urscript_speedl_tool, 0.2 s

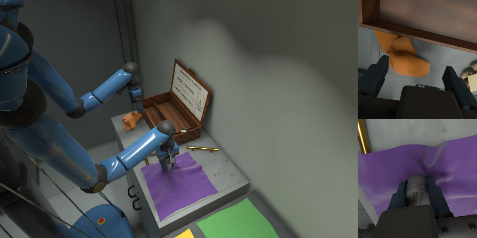R -52 834 651, -1 100 -1, 89 1 46, 35. L -236 752 997, 0 100 0, 50 0 -87, 94. Base. Camera 880, 0 65 76, 100 0 0

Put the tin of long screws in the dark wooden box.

speedl(in_tool([0.011, 0.013, -0.155, 0.00, 0.00, 0.00]), a=5) # right
rq_move(180) # right
speedl(in_tool([0.000, 0.000, 0.000, 0.00, 0.00, 0.00]), a=5) # left
rq_move(0) # left
set_base([0.000, 0.000, 0.00])
